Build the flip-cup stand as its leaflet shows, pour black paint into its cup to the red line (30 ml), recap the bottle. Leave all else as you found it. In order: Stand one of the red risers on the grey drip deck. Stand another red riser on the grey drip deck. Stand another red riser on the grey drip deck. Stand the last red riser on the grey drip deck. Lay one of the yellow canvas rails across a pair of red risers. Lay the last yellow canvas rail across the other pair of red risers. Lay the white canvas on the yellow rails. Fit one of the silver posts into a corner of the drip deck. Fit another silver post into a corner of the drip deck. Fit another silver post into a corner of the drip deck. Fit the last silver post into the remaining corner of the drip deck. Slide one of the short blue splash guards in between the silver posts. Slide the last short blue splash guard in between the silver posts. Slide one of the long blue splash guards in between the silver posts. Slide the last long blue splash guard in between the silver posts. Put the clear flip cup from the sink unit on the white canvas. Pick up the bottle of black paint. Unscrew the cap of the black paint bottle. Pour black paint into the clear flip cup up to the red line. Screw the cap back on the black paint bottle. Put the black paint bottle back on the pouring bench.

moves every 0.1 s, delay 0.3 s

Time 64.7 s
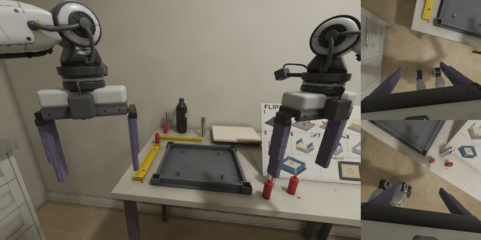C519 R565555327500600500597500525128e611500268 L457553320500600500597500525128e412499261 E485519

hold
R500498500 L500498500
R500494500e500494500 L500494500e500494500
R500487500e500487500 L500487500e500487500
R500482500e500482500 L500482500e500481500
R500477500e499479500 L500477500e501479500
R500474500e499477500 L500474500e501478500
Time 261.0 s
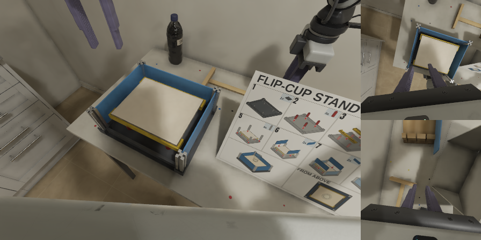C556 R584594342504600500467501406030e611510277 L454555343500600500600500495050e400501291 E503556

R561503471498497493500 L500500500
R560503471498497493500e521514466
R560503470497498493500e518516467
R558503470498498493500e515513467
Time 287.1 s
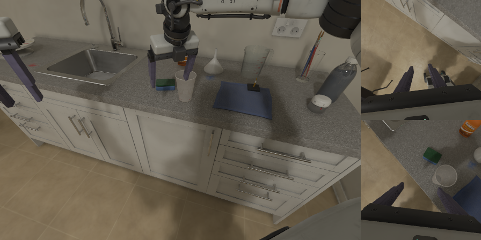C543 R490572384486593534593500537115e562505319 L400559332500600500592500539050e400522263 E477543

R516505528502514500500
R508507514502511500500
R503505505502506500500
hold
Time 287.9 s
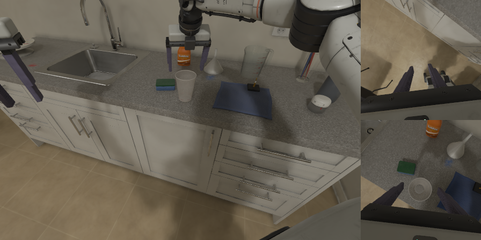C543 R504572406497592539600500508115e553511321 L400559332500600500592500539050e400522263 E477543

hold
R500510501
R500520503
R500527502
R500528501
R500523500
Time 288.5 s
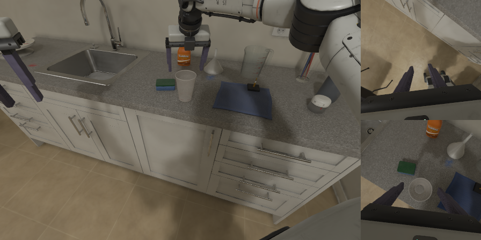C543 R503573406497592539600500508115e553511322 L400559332500600500592500539050e400522264 E477543

R500515500
R500508500
hold
hold
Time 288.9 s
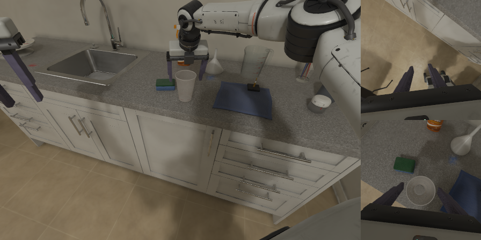C543 R503584407497592539600500508115e553516323 L400559332500600500592500539050e400522263 E477543

R500499500500500500497
R500499500500500500496
hold
hold
R500500500500500500497
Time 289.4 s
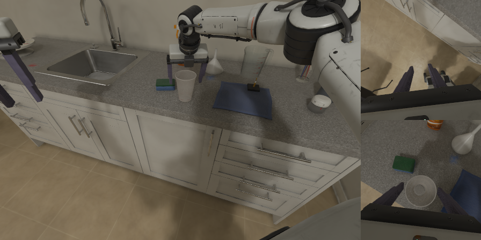C543 R504586407497592539600500508115e554517323 L400559332500600500592500539050e400522263 E477543

hold
R500500500500500500497
hold
R500500499500500500497
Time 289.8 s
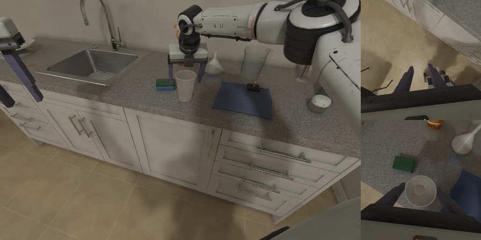C543 R504586407497592539600500508108e554517323 L400559332500600500592500539050e400522263 E477543

hold
R500500500500500500497
hold
R500500500500500500497
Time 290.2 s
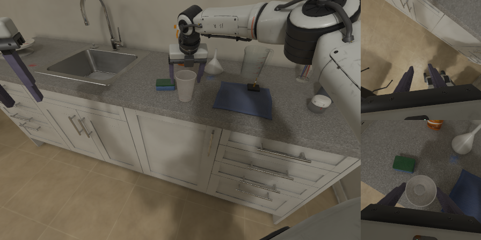C543 R503586407497592539600500508102e554517323 L400559332500600500592500539050e400522263 E477543

R500500500
R500500500500500500497
hold
R500500500500500500497
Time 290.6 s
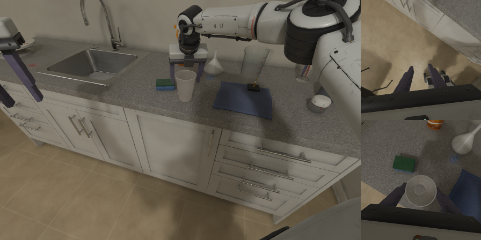C543 R503586407497592539600500508096e554517323 L400559332500600500592500539050e400522263 E477543

hold
R500500500500500500497
hold
R500500500500500500497
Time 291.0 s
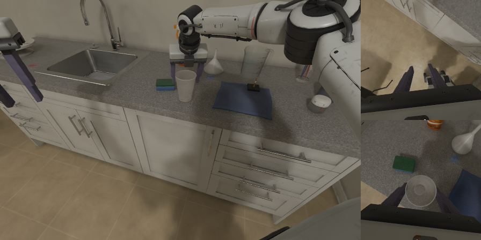C543 R503586407497592539600500508090e554517323 L400559332500600500592500539050e400522263 E477543

hold
R500500500500500500497
hold
hold
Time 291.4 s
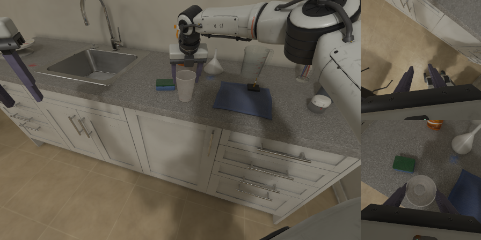C543 R503586407497592539600500508084e554517323 L400559332500600500592500539050e400522263 E477543

R500500500500500500497
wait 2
R500491501
R499481499
R494475487
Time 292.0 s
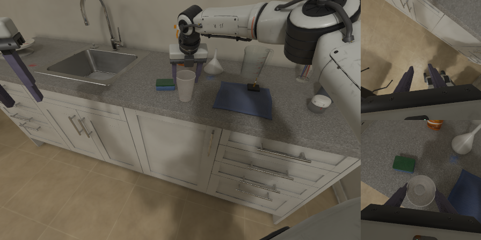C543 R503586407497592539600500508080e554517323 L400559332500600500592500539050e400522263 E477543

R491474474
R489474466
R488475462
R487475461e507475489
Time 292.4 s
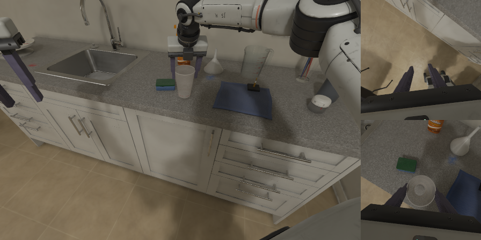C543 R502578403497592539600500508080e554513322 L400560332500600500592500539050e400522263 E477543

R487475462e503476488
R488477465499500499500
R490480469
R492486478
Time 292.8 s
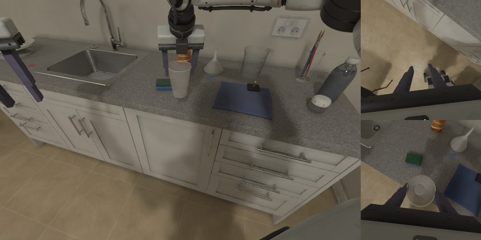C543 R496567387497592540600500508080e560502318 L400559332500600500592500539050e400522263 E477543

R495492487
R498497495
hold
R500500500
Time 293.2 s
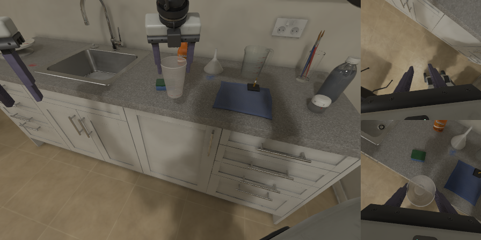C543 R492559375497592539600499508080e560495314 L401559332500600500592500539050e400522264 E477543

hold
hold
B498500496
B495500489
B492500481
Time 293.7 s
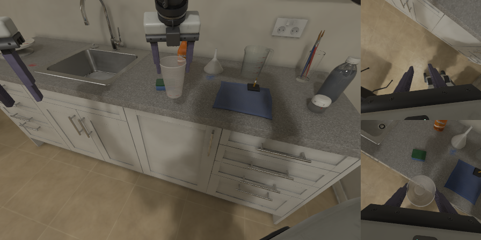C543 R492558374497592539600499508080e560494313 L400559332500600500592500539050e400522263 E477543

B490500474
R501500500 B487500467
R501500500 L501500501 B484501460
R502500499 B481501454
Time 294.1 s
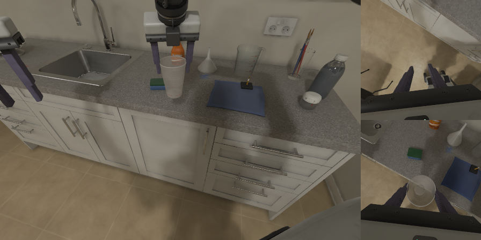C543 R492558374498592539600499508080e559494314 L400559332500600500592500539050e399522263 E477543

B478501448
L501499500 B476501442
R501500500 B474502436
B472502432
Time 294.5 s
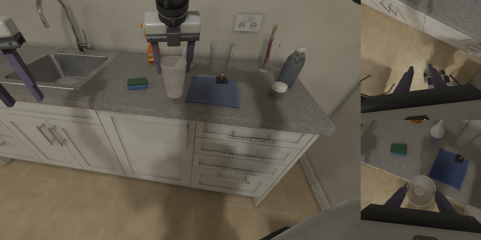C543 R492559374497592539600499508080e558494315 L401559333500600500592500539050e399522263 E477543

R500499500500501500500 L500500500 B471502428
R500499499 B470502424
B469502421
R501500500 B467502420
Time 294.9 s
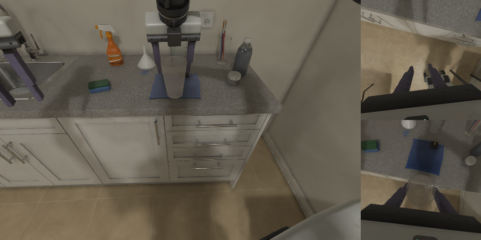C543 R493559374497592539600500508080e558494316 L401559333500600500592500539050e398521262 E477543

B467503419
B467503418
B467503418
B467502419
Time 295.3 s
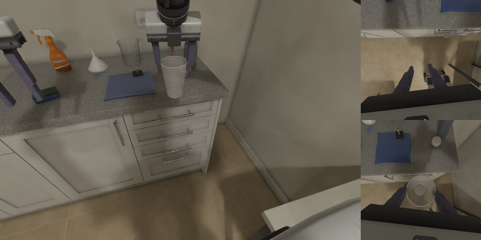C543 R493559374497592539600500507080e557494316 L401559333500600499592501539050e398521262 E477543

B467502420
B468502422
B470502425
B472502429
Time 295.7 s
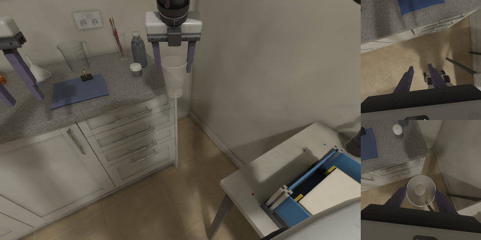C543 R493559374497592539600500507080e557494316 L401559333500600500592501539050e398521262 E477543

R499500500 B473502433
B475502437
B477501443
R499500500 B479501449
